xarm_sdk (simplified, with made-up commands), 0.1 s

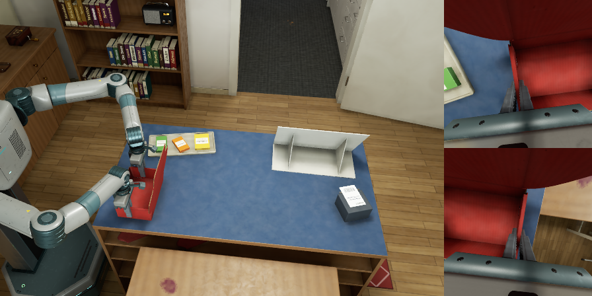R 607 -66 41, 0 0 -100, 0 -100 0, 8. L 607 169 41, 0 0 -100, 0 -100 0, 9. Base. Camera 1117 -955 1429, -7 69 -72, 99 11 1
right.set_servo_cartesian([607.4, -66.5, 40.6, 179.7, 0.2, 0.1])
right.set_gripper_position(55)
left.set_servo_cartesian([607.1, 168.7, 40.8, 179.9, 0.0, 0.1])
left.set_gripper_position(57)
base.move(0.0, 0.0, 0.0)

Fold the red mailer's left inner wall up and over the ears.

right.set_servo_cartesian([607.0, -66.3, 37.2, 179.9, 0.1, 0.1])
right.set_gripper_position(37)
left.set_servo_cartesian([607.5, 168.3, 37.3, 179.9, 0.0, 0.1])
left.set_gripper_position(42)
